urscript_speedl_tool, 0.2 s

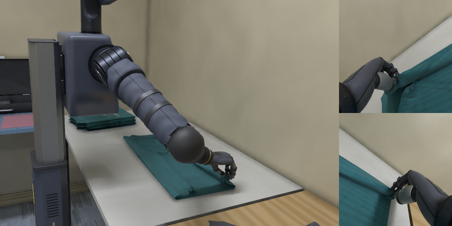R 243 547 1110, 37 91 18, 82 -41 40, 0, tips 16 45 122, 22 57 125, 4 55 124, -13 52 121, -27 53 109. L -1 508 1546, 32 93 16, -84 36 -40, 0, tips 16 -48 121, 22 -60 126, 4 -56 124, -12 -54 122, -27 -55 109. Base. Camera 603, 1 27 96, 100 -5 0

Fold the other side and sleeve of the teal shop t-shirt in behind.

speedl(in_tool([0.003, -0.030, 0.013, -0.11, 0.00, 0.00]), a=5) # right
rq_move(255) # right
set_thumb([0.000, 0.000, 0.000]) # right
set_index([0.000, 0.000, 0.000]) # right
set_middle([0.000, 0.000, 0.000]) # right
set_ring([0.000, 0.000, 0.000]) # right
set_little([0.000, 0.000, 0.000]) # right
speedl(in_tool([0.001, 0.065, 0.039, 0.08, 0.02, -0.01]), a=5) # left
rq_move(255) # left
set_thumb([0.000, 0.000, 0.000]) # left
set_index([0.000, 0.000, 0.000]) # left
set_middle([0.000, 0.000, 0.000]) # left
set_ring([0.000, 0.000, 0.000]) # left
set_little([0.000, 0.000, 0.000]) # left
set_base([0.000, 0.000, 0.00])
